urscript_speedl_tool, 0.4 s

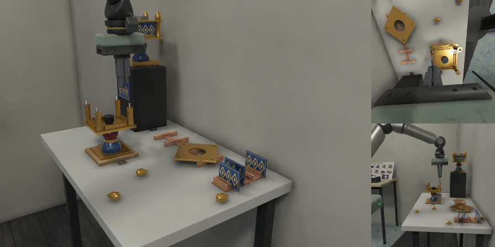R -156 166 805, 1 100 0, -83 1 -55, 2. Base. Camera 357, 0 32 95, 100 -1 0

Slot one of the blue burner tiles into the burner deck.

speedl(in_tool([-0.009, 0.006, 0.021, 0.00, 0.00, 0.00]), a=5)
rq_move(254)
set_base([0.000, 0.000, 0.000])
